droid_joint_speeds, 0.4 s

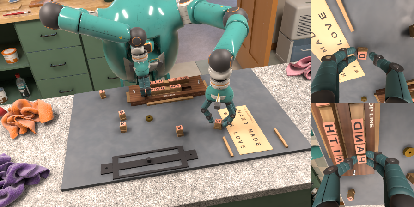R joints 140 49 -102 113 113 -67 86, 416 -24 916, -1 3 -100, 100 -4 -1, 17, tips 0 -18 145, 12 16 146, -12 16 146. L joints 118 51 -87 60 -77 87 -82, 651 205 907, 1 0 -100, -43 -90 -1, 31, tips 0 25 145, 12 -24 147, -12 -23 147. Torso joints 392. Base. Camera 1439 -65 1605, -80 6 -60, 14 99 -9

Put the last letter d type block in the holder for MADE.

[0.00, 0.00, 0.00, 0.00, 0.00, 0.00, 0.00, 0.84, 0.000, -0.027, 0.007, 0.000, 0.020, 0.006, 0.000, 0.018, 0.004, -0.01, -0.03, -0.01, -0.04, 0.00, 0.01, -0.05, 0.86, 0.000, -0.018, 0.000, 0.000, 0.020, -0.001, 0.000, 0.015, 0.000, 0.000, 0.000, 0.000, 0.000]
